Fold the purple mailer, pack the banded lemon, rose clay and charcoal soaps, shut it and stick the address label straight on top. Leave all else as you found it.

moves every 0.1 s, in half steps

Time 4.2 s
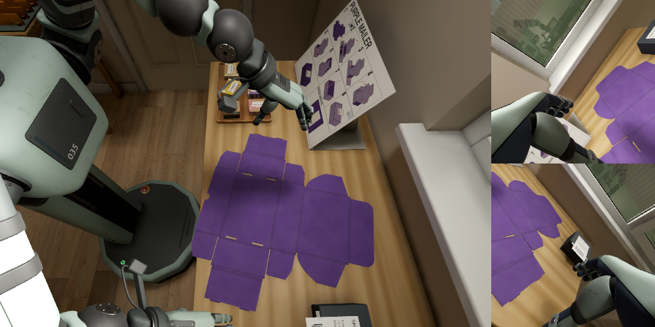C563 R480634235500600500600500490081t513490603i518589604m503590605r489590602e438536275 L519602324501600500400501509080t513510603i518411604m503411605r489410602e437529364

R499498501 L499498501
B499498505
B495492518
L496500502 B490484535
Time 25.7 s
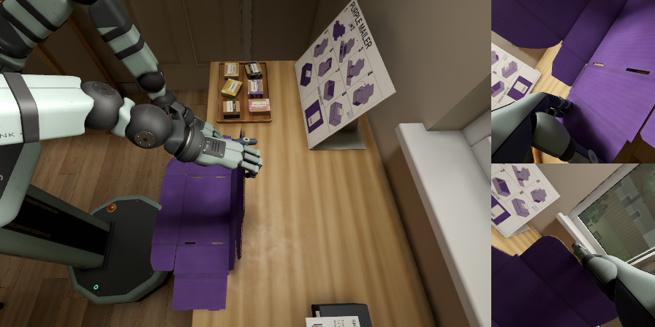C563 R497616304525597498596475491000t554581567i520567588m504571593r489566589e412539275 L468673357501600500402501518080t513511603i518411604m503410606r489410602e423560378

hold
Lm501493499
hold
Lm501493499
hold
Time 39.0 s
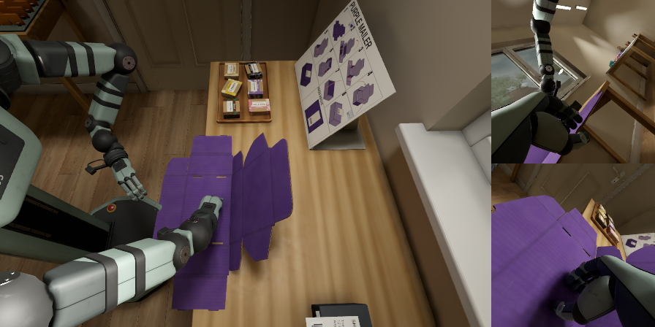C563 R475673295500600498518502598029t512517604i518558605m504559605r490561602e438573240 L420673312544571446455570555015t512475605i518447605m504447605r490447602e406626403

R497522494i500505501 L512520484496500496500t501493498i500504499m500502499
R497526494i500506502m499503502 L519532477494500497500t500498500i500501500m500501500r500501500
R497528494t501502501 L526536475496500499500t500497500i500503500m500503500r500503500
Ri500507502 L535540475497500497500t500498501i500504501m500504501r500505500
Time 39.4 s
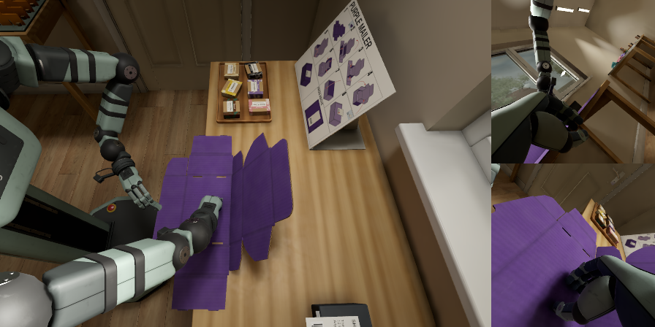C563 R475673296500600499518501598029t512517605i518558605m503559605r490561602e439573240 L424680307546568443457573553007t513470604i518451605m504450605r490450602e407630398

Rt501503501m500504502 L544546473t500496500i500505500m500505500
Rt501503500i500508502 L540532478t500496500i500506500m500505500r500505500
Ri500509501m500505501 L529496486t500495500i500505500m500506500r500505500
Rt500503499 L521460495t500496500
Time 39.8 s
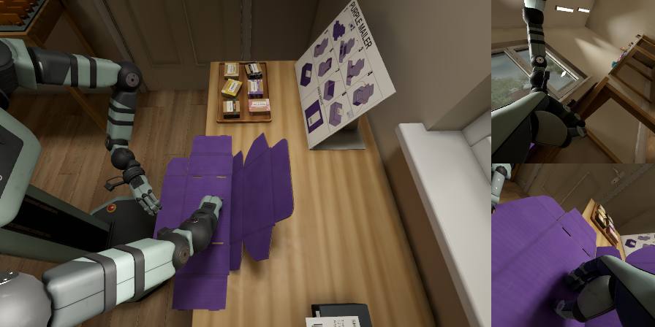C563 R476673295500600498519501598029t513518605i518558605m503560605r490561602e439573240 L430683303546568443458574553000t513466605i518456606m504457606r491462600e410633393

Ri500510501 L520438499t501492497i499507497m500503498
R494530495 L524430501t503478490i499514494m500506496
Ri500510501 L533432500t502482492i499511495m500505497
L544440500504504504500t502492498i501506498m500501500
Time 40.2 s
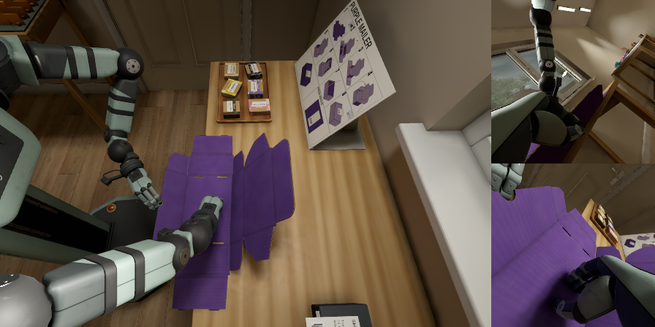C563 R476673295500600499519501598029t513518604i518559605m503561605r490561602e438574240 L435670303546568443457573553000t511463604i516457606m503459604r491463600e414624396

L554450501510506510500t502498499i503504499m500500501
L561458500519510515500t501499499i501503499e533388512
Ri500510502 L562472498526512519500
L561486500530510520500
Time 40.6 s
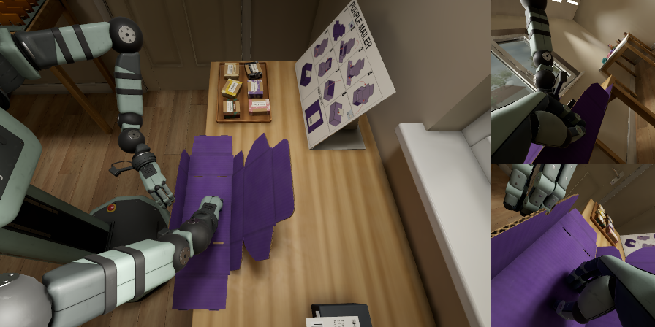C563 R476673295500600499519501598029t512518604i518559605m503561605r490561602e438574240 L446664302535580451454560565000t512465604i518457606m503459605r490461601e420603397

Ri500511502 L558498502529508519500
Rt501502500 L550508503525504518500
Rm500503502 L540516502517500514500
L528516502512500508500
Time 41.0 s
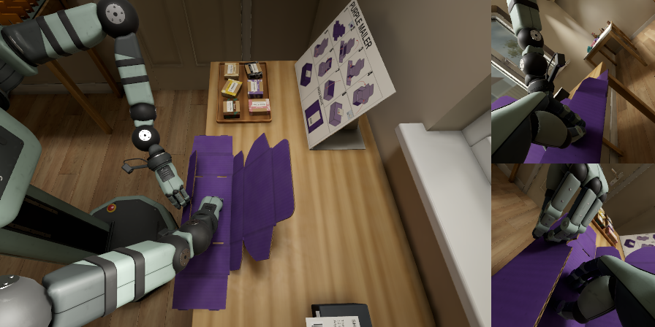C563 R476673295500600500518500598029t513519604i518559605m503561605r490561602e438574240 L455665303525589463450545574000t512465604i518457606m503459605r490461601e425588391

Ri500512501 L516512504507500504500
hold
hold
Ri500513501
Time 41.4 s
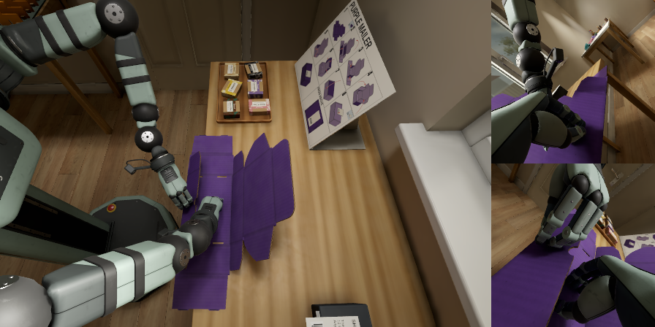C563 R476673295500600500518500598029t513519604i518559605m503561605r490561602e438574240 L456666303524590465449543575000t512465604i518457606m503459605r490461601e426586389

Rt501501500 L493500504496500499500
Rm500502501 L477494504490502493500
L461490504484502491500
L455488504483500489500
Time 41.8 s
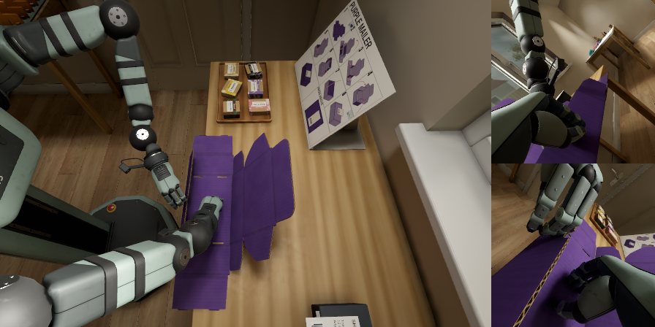C563 R476673295500600500518500598029t513518604i518559605m503561605r490561602e438574240 L451664303528586458452551572000t512465604i518457606m503459605r490460601e424590392

Ri499514500 L451490506484500491500
L441500507490500493500
L444498516494500497500
Ri500511501 L474482531
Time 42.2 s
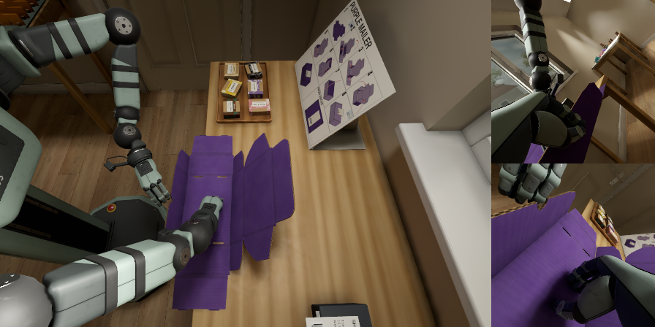C563 R476673295500600499518501598032t513518604i517564605m504561605r490561602e438574240 L440663305532582452454557568000t512465604i518457606m503459605r490458602e420598398

Rt500503500i500503501m500500501 L500468541497500500500
Rt500508499i500497500m500498500 L511462544
Rt501513497i500493499m500497499 L516462556497500503500
R494530495t501514497m500497499 L527462580
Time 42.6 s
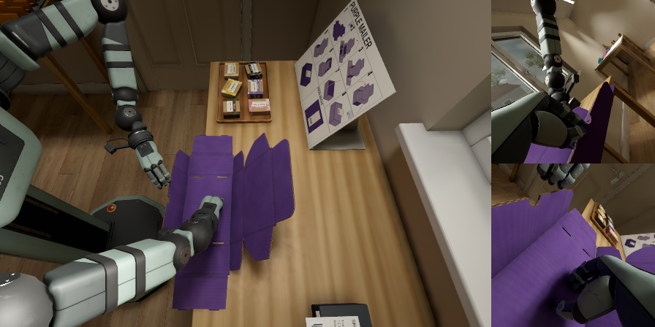C563 R476673296500600499518501598027t513521604i517562605m504559604r490561602e438573240 L443655316531581451454558567000t512465604i518457606m503459605r490458602e413589407

Rt501513497 L538472596497500506500e427448560
Rt500504499i500496500 L548486600496500507500
R493528487t500497501m500502501 L558500596496500507500
R494530486t499488503i501502502m500505502 L568506588496502507500
